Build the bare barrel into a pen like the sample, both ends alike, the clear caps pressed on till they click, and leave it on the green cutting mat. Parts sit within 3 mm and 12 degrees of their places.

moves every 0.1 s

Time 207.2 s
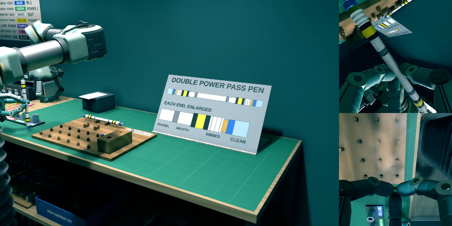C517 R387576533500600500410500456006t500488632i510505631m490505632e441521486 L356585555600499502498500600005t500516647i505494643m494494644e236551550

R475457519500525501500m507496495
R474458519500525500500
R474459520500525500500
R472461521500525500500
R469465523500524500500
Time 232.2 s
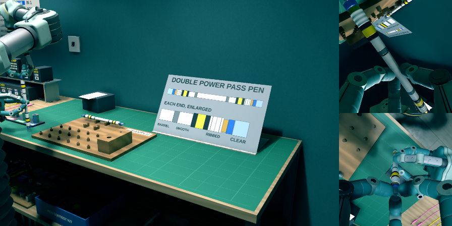C517 R357560557499600501407499537009t500487631i511506631m488506631e404512505 L356585555600499502498500600005t500516647i505494643m494494643e236551550

hold
R501506499 Li486511489
R500502498
R500499498
R500497499
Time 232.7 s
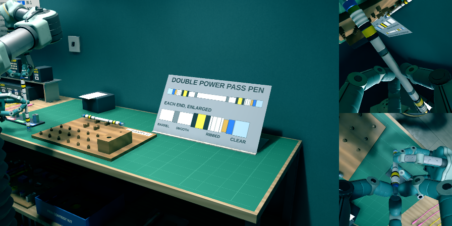C517 R357560557500600501407499537009t500487631i511506631m488506631e404511504 L356585555600499502498500600005t500516647i505494643m494494644e236551550

R500496499
R500497498
Rt500512491i483490485m518490485
Rt500513491
Rt500513490i482490484m519490483
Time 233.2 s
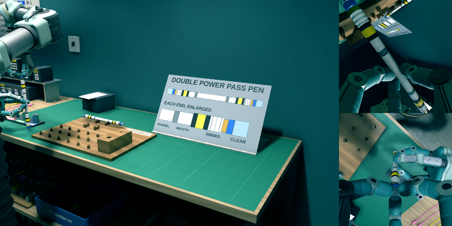C517 R357560557500600501407499537009t500487631i511506631m489506632e404511504 L356585555600499502498500600005t500515647i505494643m494494644e236551550

hold
Rm518490484
Ri483490485
Rt500510493i486492489m514492489
Rt500503498i495497497m505497497
